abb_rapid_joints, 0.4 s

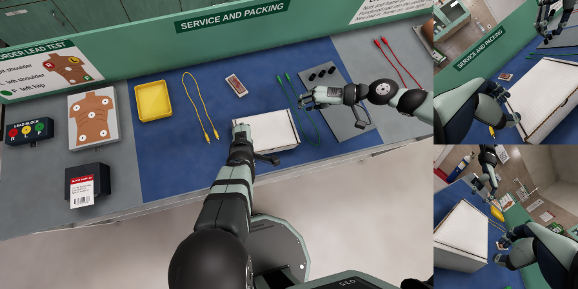R joints 122 34 21 83 -26 -28 -69, 599 -155 149, 16 33 -93, 43 82 37, 20, tips 13 23 104, 20 56 105, 5 56 105, -8 34 55. L joints 139 4 20 113 5 15 3, 544 57 128, 7 -26 -96, -99 12 -10, 34, tips 12 -16 104, 17 -63 105, 3 -62 105, -10 -63 102. Torso joints 743. Base. Camera 350 197 779, 29 -5 -95, -24 -97 -2
T_ROB_R: MoveAbsJ [122.2,34.1,20.9,83.2,-25.8,-28.4,-68.6], vmax, fine, tool0;
T_ROB_R: g_MoveTo 20.0;
T_ROB_R: Set_thumb [12.5,23.1,104.4];
T_ROB_R: Set_index [19.9,55.6,105.3];
T_ROB_R: Set_middle [5.3,55.8,104.8];
T_ROB_R: Set_ring [-8.3,33.9,55.5];
T_ROB_L: MoveAbsJ [139.2,4.3,20.2,112.6,4.6,15.0,3.0], vmax, fine, tool0;
T_ROB_L: g_MoveTo 33.9;
T_ROB_L: Set_thumb [12.3,-16.0,104.1];
T_ROB_L: Set_index [17.3,-62.7,104.9];
T_ROB_L: Set_middle [3.1,-62.3,104.9];
T_ROB_L: Set_ring [-10.0,-62.7,102.3];
Set_torso [742.7];
Set_base [0.0,0.0,0.0];

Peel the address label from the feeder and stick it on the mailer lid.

T_ROB_R: MoveAbsJ [122.0,36.8,19.4,80.6,-27.4,-32.5,-69.3], vmax, fine, tool0;
T_ROB_R: g_MoveTo 19.9;
T_ROB_R: Set_thumb [13.0,22.5,104.1];
T_ROB_R: Set_index [19.9,56.4,105.3];
T_ROB_R: Set_middle [5.3,56.1,104.8];
T_ROB_R: Set_ring [-8.3,33.9,55.6];
T_ROB_L: MoveAbsJ [139.2,4.2,20.2,112.5,4.6,15.0,3.1], vmax, fine, tool0;
T_ROB_L: g_MoveTo 34.1;
T_ROB_L: Set_thumb [12.2,-16.0,104.1];
T_ROB_L: Set_index [17.3,-62.8,104.9];
T_ROB_L: Set_middle [3.3,-62.9,104.7];
T_ROB_L: Set_ring [-10.1,-62.5,102.3];
Set_base [0.0,28.9,0.0];
